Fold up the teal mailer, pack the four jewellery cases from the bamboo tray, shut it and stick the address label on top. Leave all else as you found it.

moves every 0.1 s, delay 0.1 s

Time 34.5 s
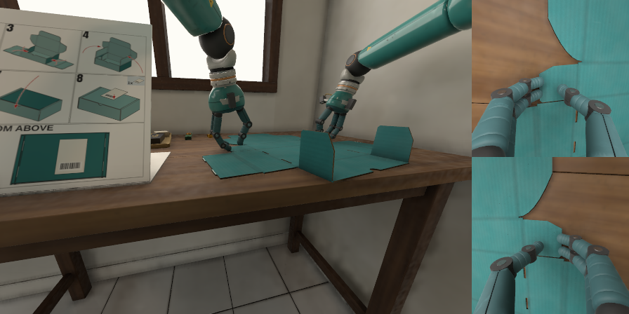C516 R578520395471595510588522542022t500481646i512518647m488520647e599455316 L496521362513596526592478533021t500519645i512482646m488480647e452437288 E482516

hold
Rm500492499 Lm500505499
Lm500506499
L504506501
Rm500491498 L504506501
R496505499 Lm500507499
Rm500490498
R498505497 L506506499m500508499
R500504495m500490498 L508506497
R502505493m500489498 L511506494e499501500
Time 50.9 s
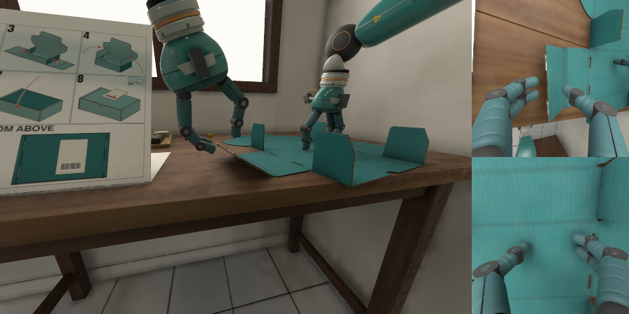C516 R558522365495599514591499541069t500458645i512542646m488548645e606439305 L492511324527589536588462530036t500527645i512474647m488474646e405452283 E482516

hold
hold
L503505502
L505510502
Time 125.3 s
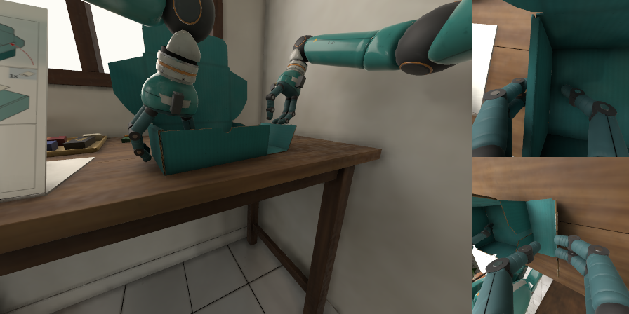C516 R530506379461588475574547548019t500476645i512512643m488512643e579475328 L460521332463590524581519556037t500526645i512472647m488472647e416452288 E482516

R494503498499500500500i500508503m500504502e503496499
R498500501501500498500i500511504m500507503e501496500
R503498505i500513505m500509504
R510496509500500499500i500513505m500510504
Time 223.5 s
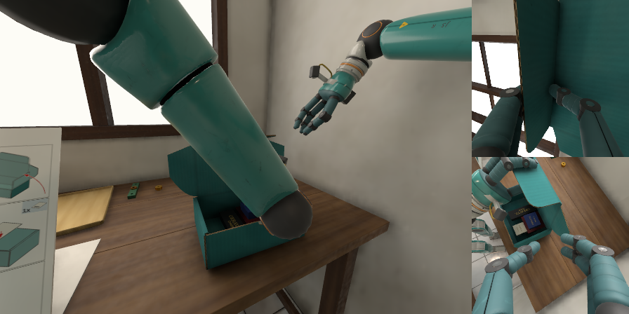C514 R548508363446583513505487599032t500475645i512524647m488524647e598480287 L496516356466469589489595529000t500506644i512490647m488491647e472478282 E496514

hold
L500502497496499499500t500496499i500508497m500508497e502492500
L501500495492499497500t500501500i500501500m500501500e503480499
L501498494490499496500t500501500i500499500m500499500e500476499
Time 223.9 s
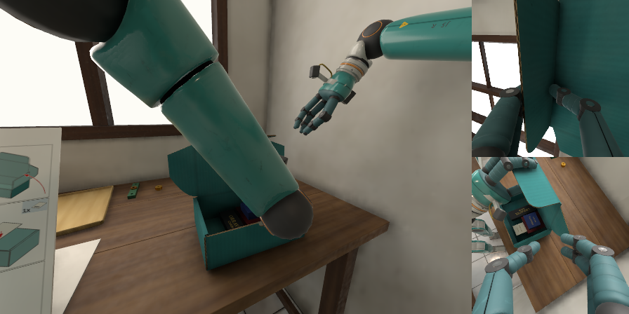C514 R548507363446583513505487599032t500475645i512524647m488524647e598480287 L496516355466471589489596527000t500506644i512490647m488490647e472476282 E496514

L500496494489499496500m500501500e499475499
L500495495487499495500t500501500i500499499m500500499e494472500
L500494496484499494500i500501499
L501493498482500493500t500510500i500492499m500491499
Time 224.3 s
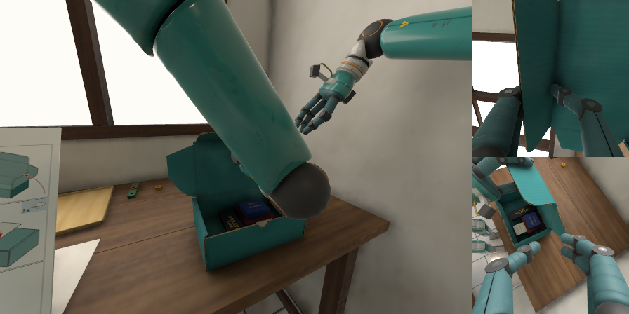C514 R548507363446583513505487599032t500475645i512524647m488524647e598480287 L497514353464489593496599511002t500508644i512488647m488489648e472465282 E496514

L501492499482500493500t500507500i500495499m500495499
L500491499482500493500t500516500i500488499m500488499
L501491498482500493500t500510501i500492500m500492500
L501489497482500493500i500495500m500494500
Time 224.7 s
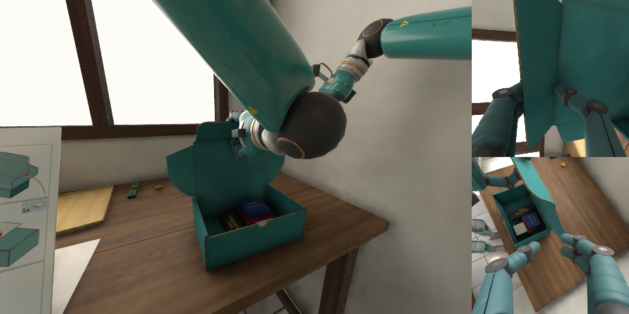C514 R548507363446583513505487599032t500475645i512524647m488524647e598480287 L497511352464518592506598484018t500517645i512482646m488482646e464452282 E496514

L502487495482500493500m500498500
L503484491482500493500
L505480488482500493500
L506477486482500493500
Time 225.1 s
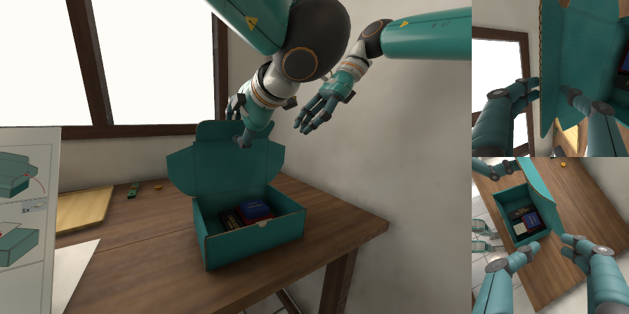C514 R548507363446583513505487599032t500475645i512524647m488524647e598480287 L498506349468545583517589458030t500524645i512477646m488477646e455443281 E496514

L504477484483500493500t500501500i500499500
L489480483487499490500
L473486483491498487500
L467493486493498484500
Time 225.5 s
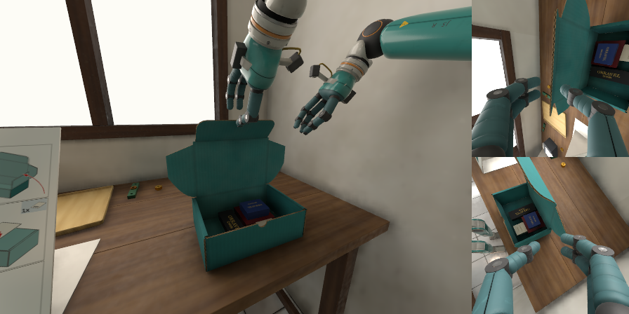C514 R548507363446583513505487599032t500475645i512524647m488524647e598480287 L498497342475567570527574438031t500525645i512477646m488477646e445435279 E496514

L469498489494498483500
L472502492493498482500
L475504494493497482500
L474507496493497482500
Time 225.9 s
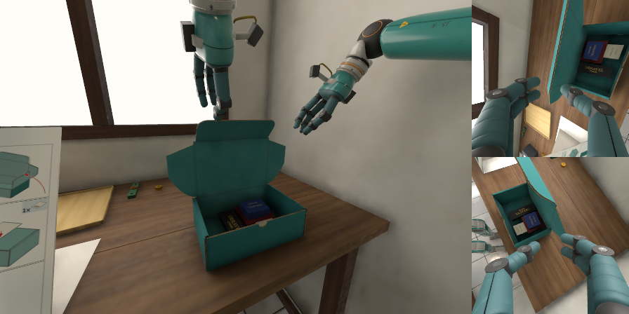C514 R548507363446583513505487599032t500475645i512524647m488524647e598480287 L485495336492578562545559433032t500525645i512476646m488477646e421434275 E496514

L474509498493498483500
L472512500493498483500
R499501501 L472515502493498482500
R496507508 L469521504494498483500
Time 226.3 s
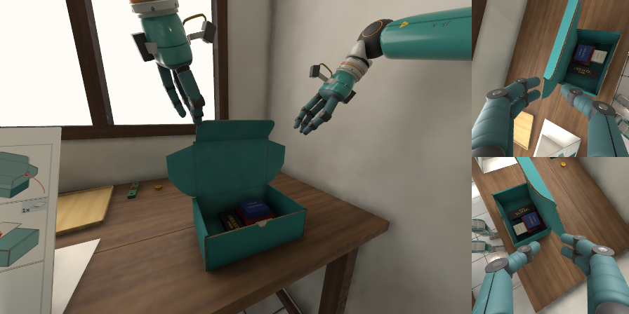C514 R548507363446583513505487599032t500475645i512524647m488524647e598480287 L474499335511583554561537430032t500525645i512476646m488477646e402441270 E496514

R493513515501499501500 L468526507495498485500
R492513516 L472527509496499489500
R495510514501499500500 L479524508497499492500e485514491
R498506508 L489514504
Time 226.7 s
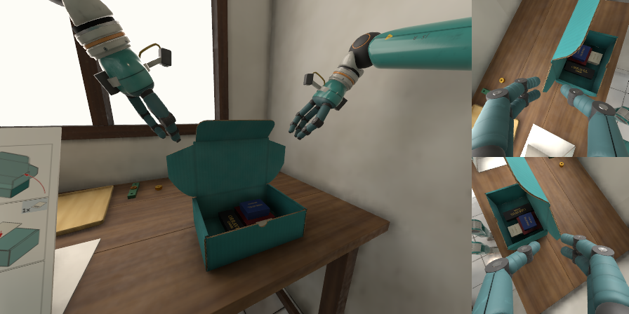C514 R545512368445583513504487599032t500475645i512524647m488524647e592481290 L461510338528583548569517430032t500525645i512476646m488477646e387451263 E496514

R499502502501500500500
L500501500
hold
hold
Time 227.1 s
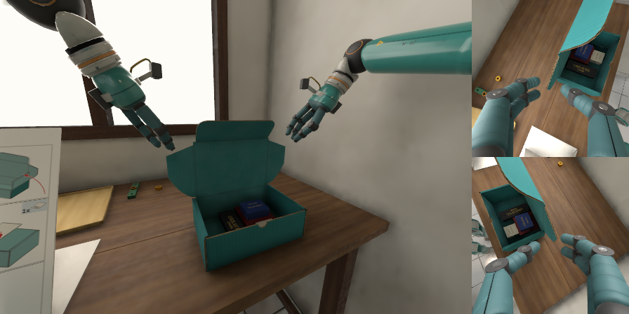C514 R544513370445583514503486599032t500475645i512524647m488524647e590481291 L458513339531583547570514430032t500525645i512476646m488477646e385453262 E496514

R500500500
L501500500
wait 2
L500501500
hold
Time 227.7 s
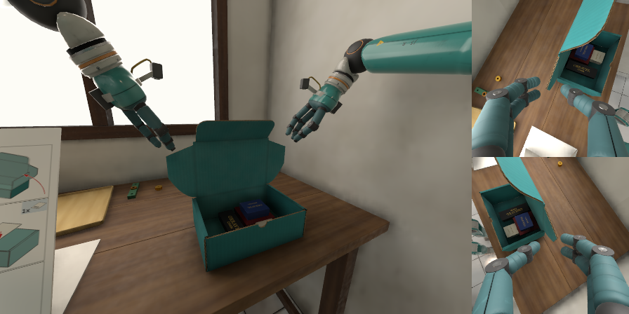C514 R544513370445583514504486599032t500475645i512524647m488524647e590481290 L458513339531583547570514430032t500525645i512476646m488477646e386453262 E496514

hold
hold
Re496508501
R500499501e493513502
Re492513502
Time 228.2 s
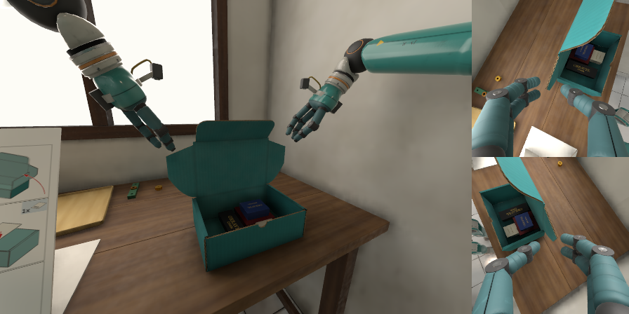C514 R545513370445583514504485599032t500475645i512524647m488524647e589482291 L459514339531583547570514430032t500525645i512476646m488477646e386453262 E496514

Re492512501
R501499500e491511501
R501500500500500500500e490510501
Re489509501
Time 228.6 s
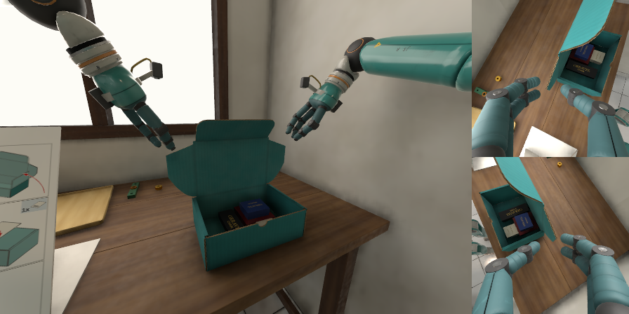C514 R545513370445582514503486599032t500475645i512524647m488524647e586487292 L459513339531583547570514430032t500525645i512476646m488477646e385453262 E496514

L500500500
hold
hold
hold
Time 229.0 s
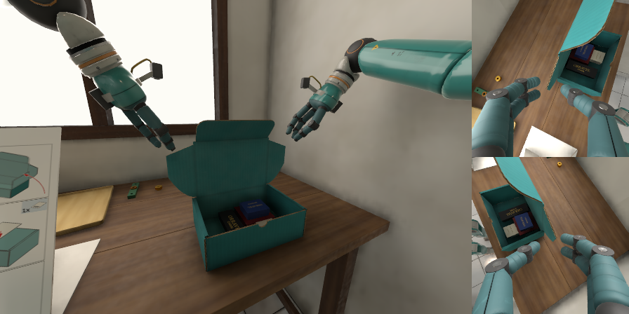C514 R545513370445582513503486599032t500475645i512524647m488524647e583489292 L459513339531583547570514430032t500525645i512476646m488477646e386453262 E496514

R494506502502499500500t500501500i500499500m500499500 L502507503
R488512504503498501500t500505499i500496499m500496499 L504514506t500495498i500503499m500503499
R486517504t500503500i500496500m500496500 L505518508501499500500t500497500i500503500m500503500
R488516503t500503499i500497499m500496499 L505516508t500496500i500504500m500504500
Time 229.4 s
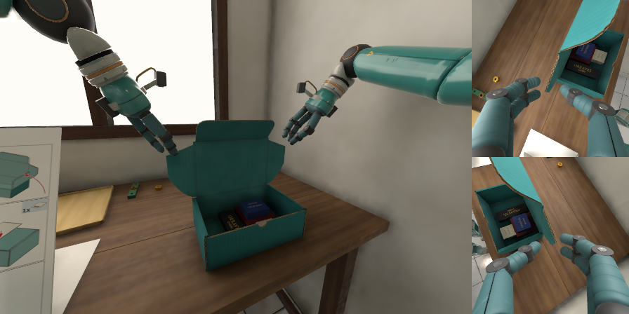C514 R541517371444582514502484599028t500477645i512522646m488522646e582491292 L460517340531583547570514430028t500523645i512477646m488478646e387455264 E496514

R489516502t500509497i500492498m500492498 L505515507501499500500t500497501i500503501m500504501
R490515502t500501500i500499500m500499500 L505514506t500496500i500504500m500504500
R494510502t500506499i500495499m500495499 L503509504t500496499i500503499m500503499
Rt500512496i500490497m500489497 Lt500489496i500509497m500508497
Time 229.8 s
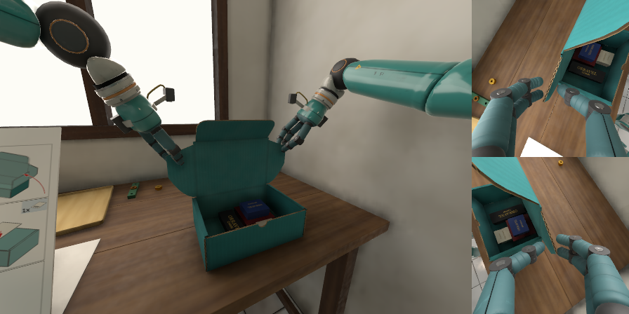C514 R537523372444582514502484599019t500482644i512517646m488518646e579494292 L462524343530582549571515431020t500519645i512481646m488482647e389458267 E496514

Rt500518493i500485495m500485495 Lt500498500i500502500m500502500
Rt500512495i500489496m500489496 Lt500495498i500504499m500505499
Rt500509497i500492498m500490497 Lt500500503i500501502m500501502
Rt500509496m500489496 Lt500499502m500502501
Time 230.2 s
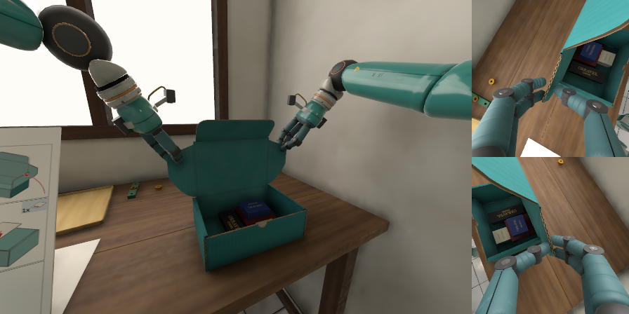C514 R537524372444582515502483599000t500493641i512507643m488511644e578494292 L462524343530582549571515431009t500513643i512486645m488487645e389459267 E496514

Rt500510496i500493498m500488496 Lt500499502i500502501m500503501
Rt500511495i500492497m500487495 Lt500496500i500504500m500505500
Lt500495500i500505500m500505500
Rt500512495i500492497m500487495 Lt500495500i500505500m500500499
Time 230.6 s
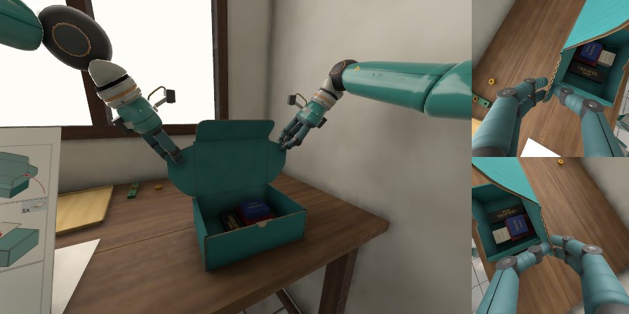C514 R537523372444582515502483599000t500493641i512506643m488510645e579494292 L462524343530582549571515431005t500511646i512489646m488489647e389459267 E496514

Ri500491497 Lt500501500i500505500m500499499
Rm500486494 Li500505500
Lt500491496i500505497m500509497
Rt500513494i500490496m500485494 Lt500482492i500510495m500515495
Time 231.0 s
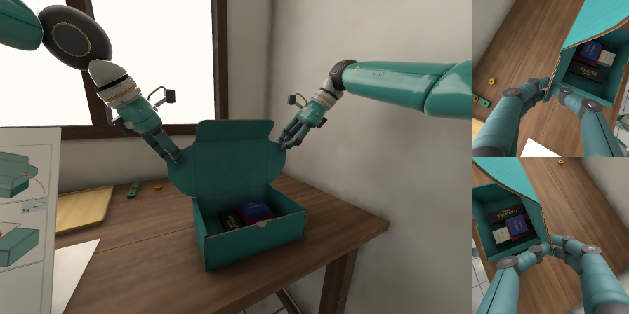C514 R537523372444582515502483599000t500493642i512506644m488510645e579494292 L462524343530582549571515431003t500511646i512494647m488488647e389459267 E496514

Lt500478488i500514492m500518492
Lt500480489
Rt500514493i500489495
hold
Lm500517493
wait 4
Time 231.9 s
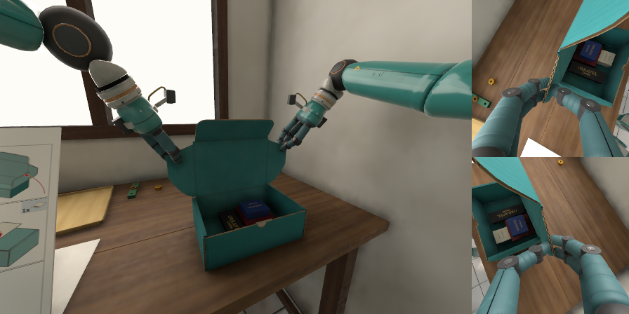C514 R537523372444582515502483599000t500493642i512506644m488510646e579494292 L462524343530582549570515431000t500507645i512494646m488490646e389459267 E496514

L499499500
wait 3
R501501495497508500500t500512494m500486494e504513495 L502499497499492499500t500483491i500512494m500516493
R501501490495515501500t500511495i500490496m500487495 L505499493498485497500i500511494m500515493
R501501489495517502500t500510495i500491496 L507499492498482496500t500485493i500510495
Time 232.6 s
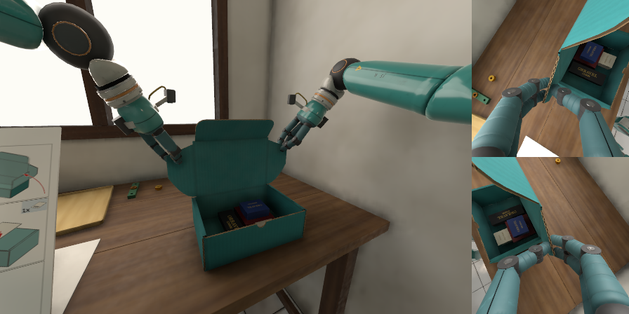C514 R537523371445582517509486599000t500493643i512506644m488510646e579496291 L462524343527582550576514436000t500507645i512494646m488490646e390458267 E496514

R500501490496518501500t500510496m500487495 L507499493498482497500m500515494
R498501490496518501500t500509496i500492497m500487495 L507499494498482497500t500486493i500509496m500515494
R497501491495518501500i500493497 L508500495498482497500
R496501491495518501500m500487495 L509500496497482497500i500508496e514496509
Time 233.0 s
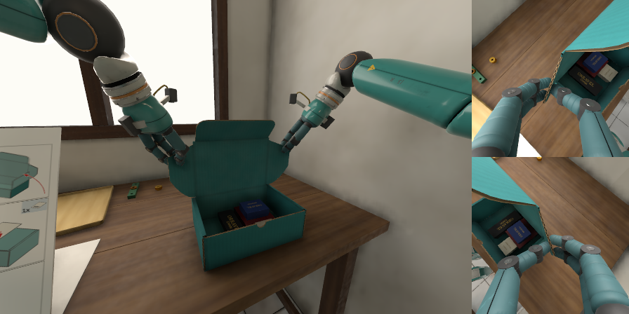C514 R537523367450583526535491593000t500493643i512506645m488510646e585504287 L464524340517583553591508458000t500507645i512495646m488489647e392458269 E496514

R495501491496518501500 L509499497497482497500
R495501492496518501500 L509499498498482497500
R495501492496518501500e498512496 L510500498498481498500
R494501492497518501500 L510500498499481498500
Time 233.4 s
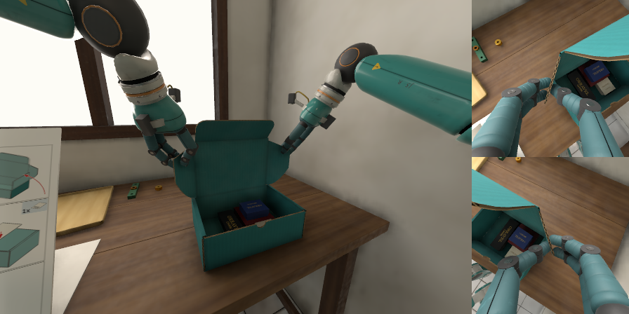C514 R536523364458584534559496581000t500493643i512506645m488510646e587509284 L467524338506584553599503484000t500507645i512494646m488490647e398457273 E496514

R494502492498519501500 L510501498500482498500
R494502492499519502500 L510500498500482499500
R493502492500518502500i500494497m500488495 L511500499501482500500t500487493m500513494
R493502492500518502500 L511500499501482500500
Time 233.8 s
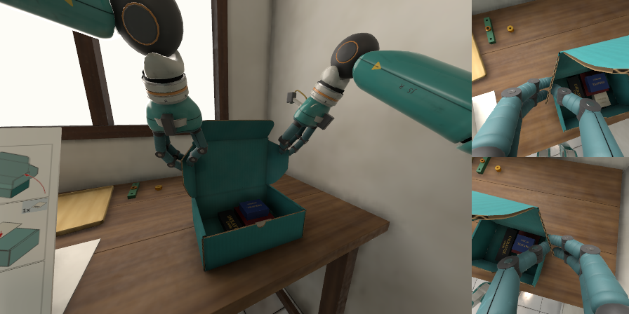C514 R535523361468584543579499562000t500493643i512506644m488510646e586513282 L471524337493585553599501512000t500507645i512494646m488490646e407457278 E496514

R492503492500518502500 L511501499502482500500
R492503492501518503500 L512502499503482500500
R492504491502518504500 L512502499504482500500
R491505491503518504500 L513503499505482500500
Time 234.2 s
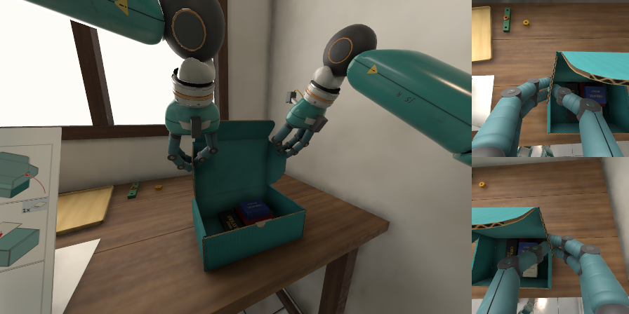C514 R532524358478582552592500539000t500492643i512506644m488510646e585517281 L475524337479583552593500538000t500507645i512494646m488491646e417458283 E496514

R491506491504516504500 L513504498506484500500
R496508490506509504500 L511506495507492502500
R500511488508501504500 L509509491509500504500
R504513487511494503500 L508512487510507507500e511501502
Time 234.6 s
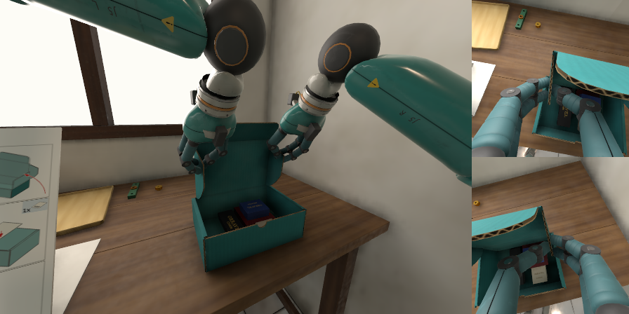C514 R530526354484576563598503522000t500493643i512506644m488509646e583523277 L479526335468577556584497553000t500507645i512493646m488492645e428460286 E496514

R505514486513489503500 L507514486510511508500i500511496m500510496e510501501
R506515487513487501500m500491496 L506516485509513508500
R506516488513487499500 L505517485507514509500
R506517488513487498500 L504519487506514511500i500513495m500508497
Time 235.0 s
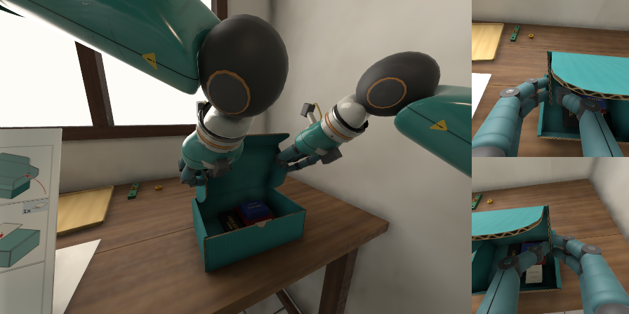C514 R532531348472563572593499537000t500493643i512508645m488508645e594532264 L482531329470563571592499540000t500507645i512491646m488493645e432461286 E496514

R506517489513488497500 L503519488506513513500
R506517491513488495500i500490496m500493497 L502519489505512514500
R505516493513488494500 L501519491503512514500
R504514495512489492500 L501518493501512515500i500513495
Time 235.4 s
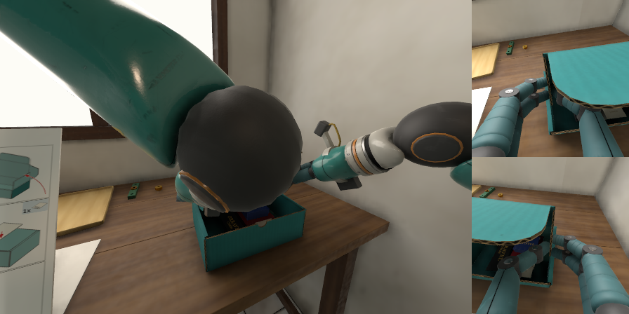C514 R535538344462551577585485551000t500492643i512509645m488507645e604536250 L483537324472550582596514524000t500507645i512490647m488493645e438465287 E496514

R504512496511490491500i500488495m500495498 L500516494500511514500e519499500
R502507498507493494500 L499511497499507509500e514496500
R501503500502497497500m500499500
L499505500497501502500t500487494i500514495m500504498
